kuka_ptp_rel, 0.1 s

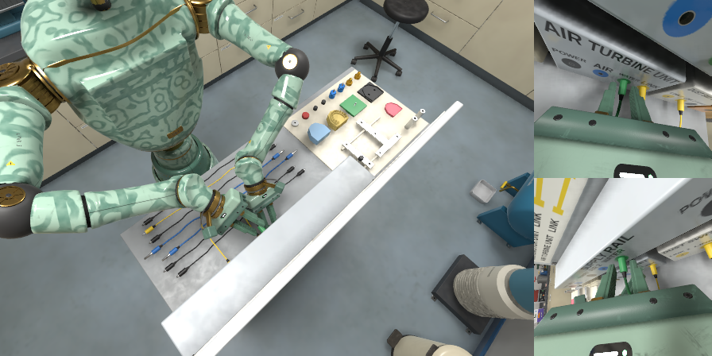R joints 105 23 -120 102 37 -46 -30, 592 -16 172, 71 41 -57, 0 -81 -59, 25. L joints 92 17 -122 92 40 -57 -42, 593 42 56, 72 -19 -67, 1 -96 28, 25. Torso joints 367. Base. Camera 719 -128 855, -29 31 -91, 67 75 4

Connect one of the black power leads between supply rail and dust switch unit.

R: PTP_REL {A1 0.84, A2 1.19, A3 0.14, A4 3.38, A5 1.13, A6 -3.50, A7 1.70}
L: PTP_REL {A1 0.86, A2 1.28, A3 0.33, A4 3.67, A5 1.21, A6 -3.44, A7 1.91}
